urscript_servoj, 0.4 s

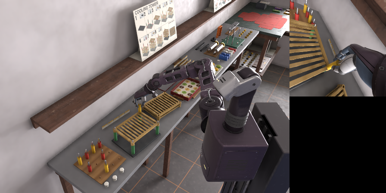R joints 73 102 -100 92 97 -27 -6, 356 -544 148, 0 0 -100, 99 -13 0, 11, tips 13 26 105, 20 49 105, 5 50 105, -8 36 47, -18 35 43. Torso joints 746. Base. Camera 361 587 1090, -2 -79 -61, -100 3 1
servoj([1.2754, 1.7792, -1.7431, 1.6087, 1.6901, -0.4631, -0.1113])
rq_move(219)
set_thumb([0.013, 0.026, 0.105])
set_index([0.020, 0.049, 0.105])
set_middle([0.005, 0.050, 0.105])
set_ring([-0.008, 0.036, 0.047])
set_little([-0.018, 0.035, 0.043])
set_torso([0.746])
set_base([0.000, 0.000, 0.0000])

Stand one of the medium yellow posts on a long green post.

servoj([1.2752, 1.7789, -1.7439, 1.6090, 1.6895, -0.4624, -0.1107])
rq_move(188)
set_thumb([0.013, 0.021, 0.105])
set_index([0.020, 0.054, 0.105])
set_middle([0.005, 0.054, 0.105])
set_ring([-0.008, 0.035, 0.048])
set_little([-0.018, 0.034, 0.043])
